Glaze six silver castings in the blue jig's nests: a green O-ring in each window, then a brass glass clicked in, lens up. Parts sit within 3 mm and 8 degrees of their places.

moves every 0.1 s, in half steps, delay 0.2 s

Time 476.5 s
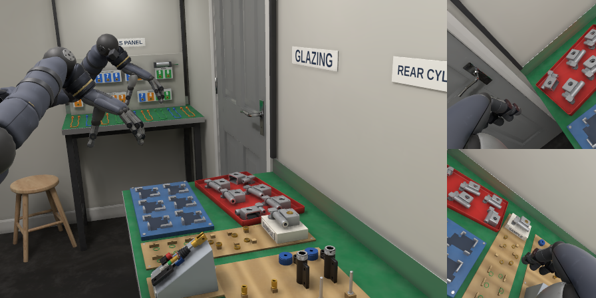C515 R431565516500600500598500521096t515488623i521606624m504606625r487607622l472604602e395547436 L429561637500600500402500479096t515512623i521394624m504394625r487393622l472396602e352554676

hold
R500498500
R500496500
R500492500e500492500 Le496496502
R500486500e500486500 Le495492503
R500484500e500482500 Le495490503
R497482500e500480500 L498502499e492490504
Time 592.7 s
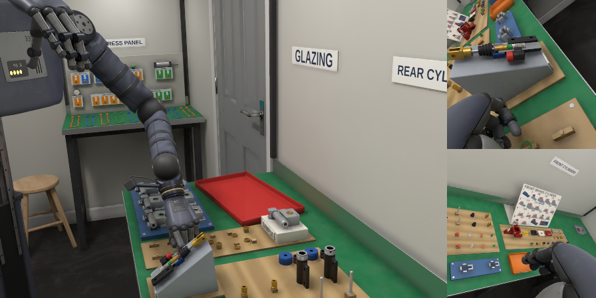C515 R430511440500600500590500456096t515488623i521606624m504606625r487607622l472604602e352493400 L466636505500600498460502592013t517473606i518433608m506457575r490460567l479461560e441564603

L498510499498500499500
L500508500
hold
hold
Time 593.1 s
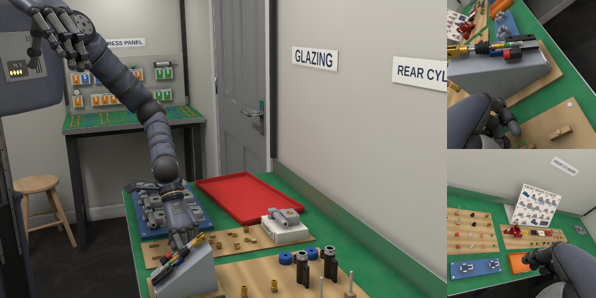C515 R430511440500600500590500456096t515488623i521606624m504606625r487607622l472604602e352493400 L466638504501600498460502592013t517473606i518433608m506457575r490460567l479461560e440565602

hold
Lt500495500i500505500
hold
Li500505500
Lt500498500i500504500
hold
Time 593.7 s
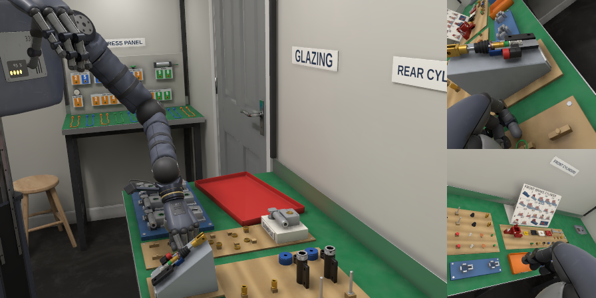C515 R430511440500600500590500456096t515488623i521606624m504606625r487607622l472604602e352493400 L466638504501600498460503592008t517470606i518436608m506457575r490460567l479461560e440565602

Lt500498500
Lt500501500i500502499r500500499
Lt501499499i501504498m500500498r500500498l500500498
Lt501499498m500500497r500500497l500500497
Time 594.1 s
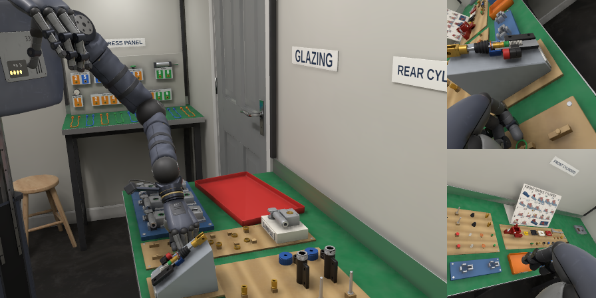C515 R430511440500600500590500456096t515488623i521606624m504606625r487607622l472604602e352493400 L466638504501600497460503592005t517468607i518439609m506457575r490460567l479461560e440565602

Lt500496498i501505498m500500497r500500497
Lm500500497r500500497l501500497
Lm500500497r500500497l501499498
Lm500500497r500499498
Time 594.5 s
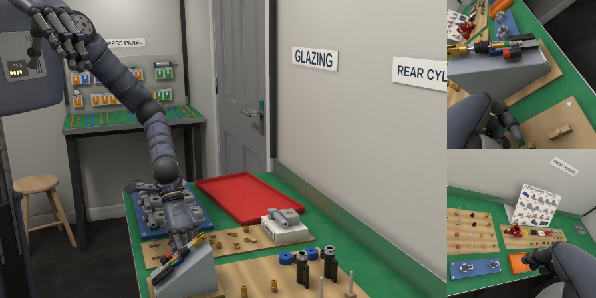C515 R430511440500600500590500456096t515488623i521606624m504606625r487607622l472604602e352493400 L466638504501600497460503592004t518468606i518441608m506457572r490460564l479461558e440565602

Lm500500497r500499498l500499499
hold
Lr500499498l500499499
Lm500499499
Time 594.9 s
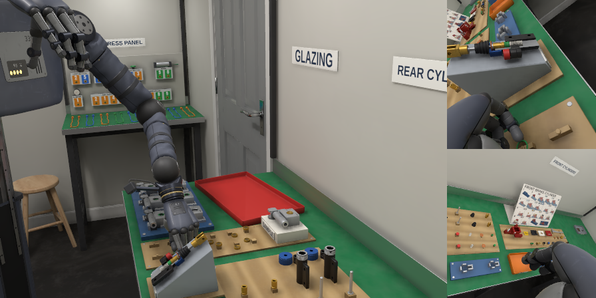C515 R430511440500600500590500456096t515488623i521606624m504606625r487607622l472604602e352493400 L466638504501600497460503592003t518467606i518441608m506457568r490459561l479460555e440565602

Lt500498499m500499499l500500498
L500500500503500500500t500499499i500503499l500500499
L500498500
L500494500m500500501r499500501l500500501
L502484501500496500500t500500499i500502500m500501502
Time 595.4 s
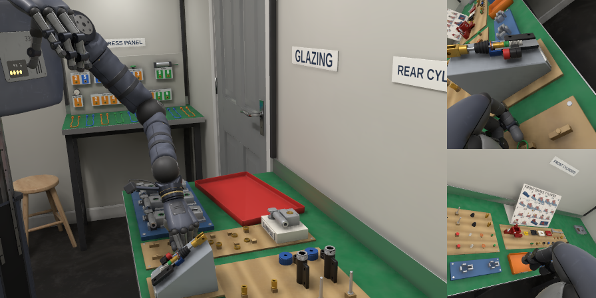C515 R430511440500600500590500456096t515488623i521606624m504606625r487607622l472604602e352493400 L466638504501600499460502592003t518467606i518441608m506456566r490458559l479459553e440565602

L502468504500490500500r500500502l500501502
L500460518500478500500t500501500m500500502
L505458538500464500500m500500502r500501502l501501502e478504536
L508464556500452500500i500501499
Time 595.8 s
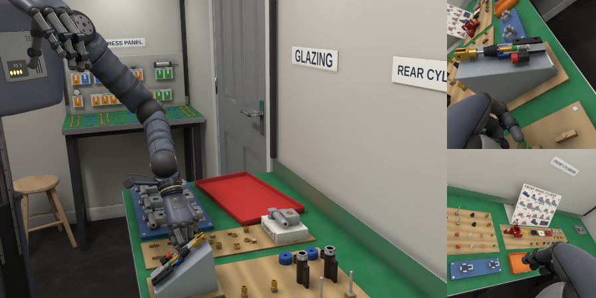C515 R430511440500600500590500456096t515488623i521606624m504606625r487607622l472604602e352493400 L466633505501600499455502589003t518467605i518441609m506457568r490459561l478460555e439565603

L511472571500442500500
L512480580500436500500m500500501r500500501
L512488580501434498500
L512494577501434498500
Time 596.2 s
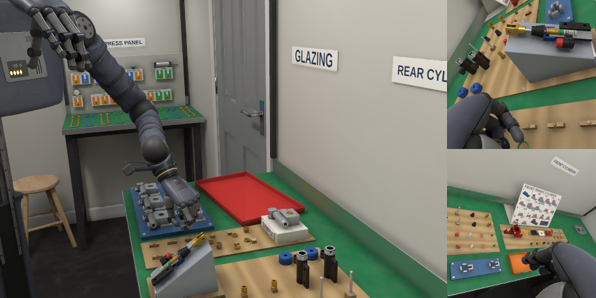C515 R430511440500600500590500456096t515488623i521606624m504606625r487607622l472604602e352493400 L468626519501600499424502565004t518468606i518442608m506457570r490459562l479461556e432567612

L512498577500434500500
L512502580500436500500m500500501e461510512
L512506580503436500500l500500501e467508509
L513510575503442500500e471508504
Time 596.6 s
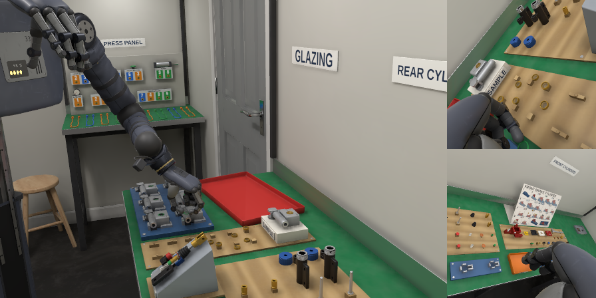C515 R430511440500600500590500456096t515488623i521606624m504606625r487607622l472604602e352493400 L471624536502600499402502520004t518468606i518441608m506457570r490459563l479461556e420570618

L511514566500454500500
L508516548500466500500
L503518528503478500500
L501514514503488500500
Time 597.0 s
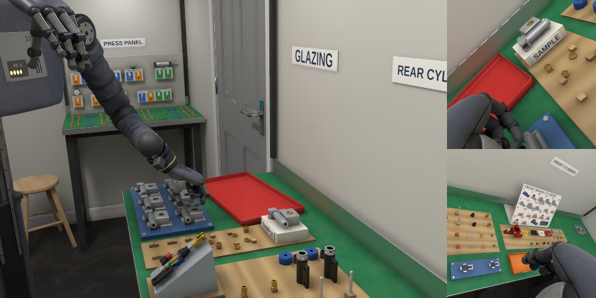C515 R430511440500600500590500456096t515488623i521606624m504606625r487607622l472604602e352493400 L474626552502600500402502480004t518468606i518441608m506457571r490459563l478461557e414571620

L501508506
hold
hold
L501504498
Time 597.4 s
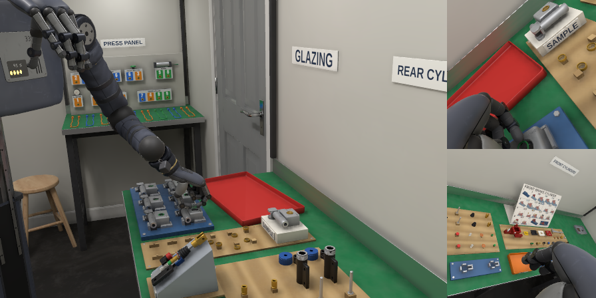C515 R430511440500600500590500456096t515488623i521606624m504606625r487607622l472604602e352493400 L474629555502600501404502473004t518468606i518441608m506457571r490459563l478461557e412572619

L503506500497500500500
L503506500
L502506501
hold
hold
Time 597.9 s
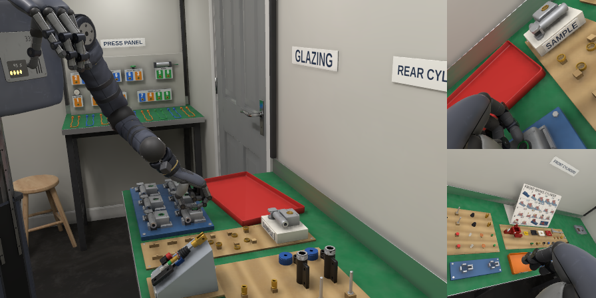C515 R430511440500600500590500456096t515488623i521606624m504606625r487607622l472604602e352493400 L474630555502600500404502473004t518468606i518441608m506457571r490459563l478461557e412572619

L498500499502502501500
hold
Lt500501500i500499500
Lt500503500i500498500
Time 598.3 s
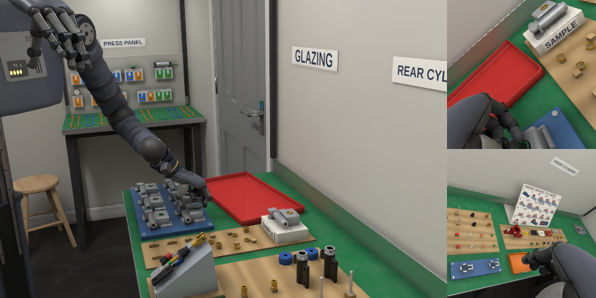C515 R430511440500600500590500456096t515488623i521606624m504606625r487607622l472604602e352493400 L474630555502600500404502473004t518468606i518442608m506457571r490459563l478461557e412572619

L500494500t500504501i500496500
L500488500t499505500i499495500
Li499492500m500500501r500500501l500500501
L502496501501500498500i499494500m500500502r500500502l500500502
